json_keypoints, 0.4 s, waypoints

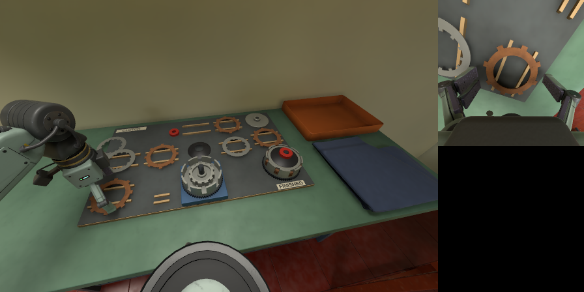R 524 248 890, 0 0 -100, -92 -39 0, 116. Base. Camera 235 -15 1312, 69 -13 -71, -18 -98 0
{"arm": {"points": [523.8, 248.6, 1010.5, 586.6, 274.4, 890.3, 460.8, 221.8, 890.6]}, "base": [0.0, 0.0, 0.000]}

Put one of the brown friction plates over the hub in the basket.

{"arm": {"points": [524.0, 249.7, 994.2, 586.9, 275.6, 874.1, 461.2, 222.9, 874.3]}}
